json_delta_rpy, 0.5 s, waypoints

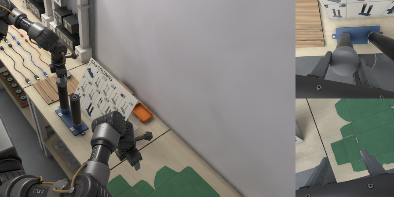R 487 -369 331, 26 0 -97, 0 -100 0, 70. L 461 246 256, 0 0 -100, -18 -98 0, 55. Camera 117 -787 1255, 48 51 -72, 80 -58 13

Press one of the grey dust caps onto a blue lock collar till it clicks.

{"right": {"position": {"x": -1.1, "y": -0.9, "z": 0.6}, "rotation": {"roll": 0.0, "pitch": -0.1, "yaw": 0.0}}, "left": {"position": {"x": -0.8, "y": -1.6, "z": 4.8}, "rotation": {"roll": 0.2, "pitch": -0.2, "yaw": 0.0}, "grip": 0.41}}
